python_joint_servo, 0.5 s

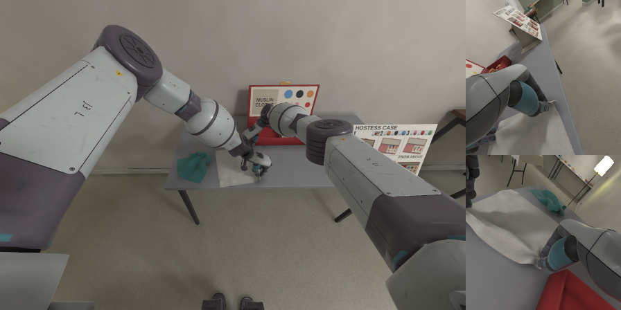R joints 83 12 -101 27 134 -70 -101, 827 -102 26, 1 -2 -100, -21 98 -2, 0, tips 21 47 154, 25 67 156, 9 55 79. L joints 109 5 -144 90 6 2 95, 612 -143 43, 1 -1 -100, -21 98 -1, 0, tips 22 -49 154, 25 -67 156, 9 -56 79. Torso joints 554. Base. Head 0 48. Camera 127 1 732, 67 0 -74, 0 -100 0
right.servo_j([1.441, 0.218, -1.767, 0.477, 2.333, -1.225, -1.764])
right.gripper.move(0.000)
right.move_thumb(0.021, 0.047, 0.154)
right.move_index(0.025, 0.067, 0.156)
right.move_middle(0.009, 0.055, 0.079)
left.servo_j([1.896, 0.090, -2.508, 1.568, 0.096, 0.039, 1.658])
left.gripper.move(0.000)
left.move_thumb(0.022, -0.049, 0.154)
left.move_index(0.025, -0.067, 0.156)
left.move_middle(0.009, -0.056, 0.079)
torso.move(0.554)
base.move(0.000, 0.000, 0.000)
head.move(0.000, 0.837)

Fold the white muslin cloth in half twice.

right.servo_j([1.483, 0.389, -1.815, 0.772, 2.353, -1.067, -1.614])
right.move_thumb(0.024, 0.076, 0.143)
right.move_index(0.030, 0.037, 0.143)
left.servo_j([1.889, 0.074, -2.500, 1.570, 0.065, 0.082, 1.621])
left.move_thumb(0.025, -0.076, 0.143)
left.move_index(0.030, -0.038, 0.143)
head.move(0.002, 0.836)
